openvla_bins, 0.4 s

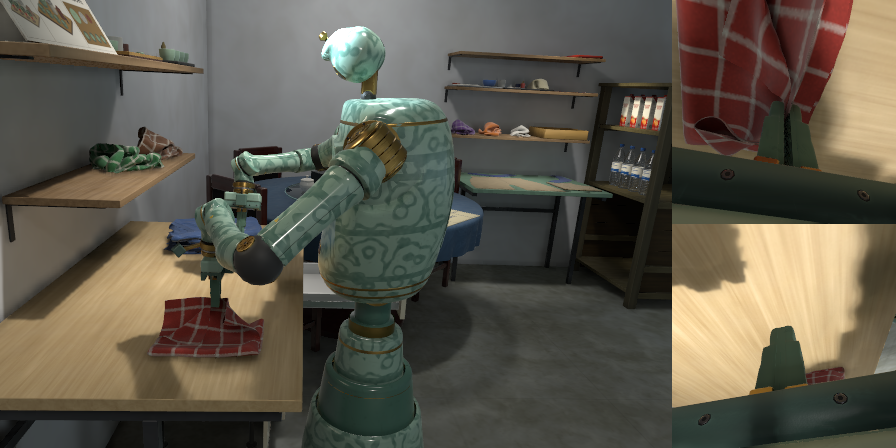R -297 25 1591, -5 99 -9, 100 6 4, 0. L -290 186 1235, -5 96 26, -3 -26 96, 3. Base. Camera 1397, 5 -96 -26

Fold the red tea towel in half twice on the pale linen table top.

128 128 128 128 128 128 0 126 127 142 88 126 127 13 128 128 128
